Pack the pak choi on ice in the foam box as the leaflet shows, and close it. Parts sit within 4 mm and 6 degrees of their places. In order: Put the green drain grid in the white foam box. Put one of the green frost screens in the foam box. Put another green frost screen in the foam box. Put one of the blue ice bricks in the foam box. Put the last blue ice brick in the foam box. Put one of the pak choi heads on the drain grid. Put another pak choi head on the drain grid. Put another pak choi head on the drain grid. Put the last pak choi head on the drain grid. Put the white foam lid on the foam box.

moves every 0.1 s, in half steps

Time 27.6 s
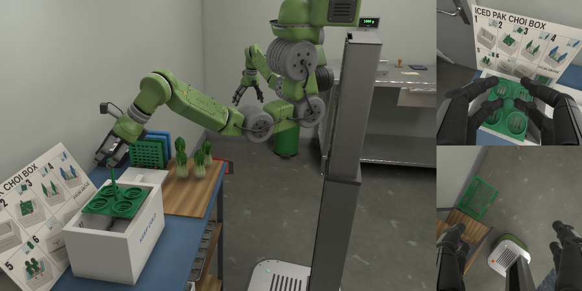C526 R536642682493599514593501537126t518426647i518574647m482574647r482426647e573601607 L420607458436577493489500599031t518524647i518477647m482485645r482514644e523595488

hold
hold
L502506501
L501514503
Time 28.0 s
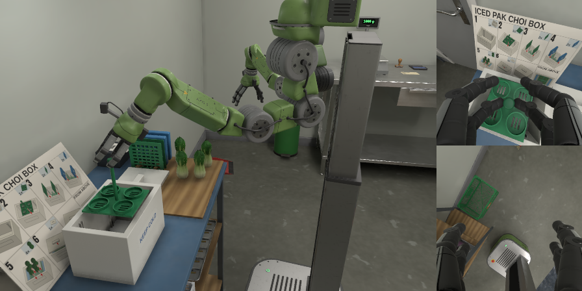C526 R536642682493599513593501537126t518426647i518574647m482574647r482426647e573601607 L420608458436577493489500599031t518524647i518477647m482485645r482514644e524595488

L501516503
L502510501
L500506500
L496504501
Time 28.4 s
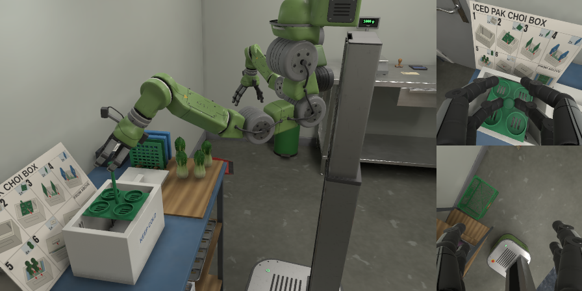C526 R536642682493599513593501537126t518426647i518574647m482574647r482426647e573601607 L419611458436577493489500599031t518524647i518477647m482485645r482514644e524596488

L491502501
L489500503
L487500502
L489500503
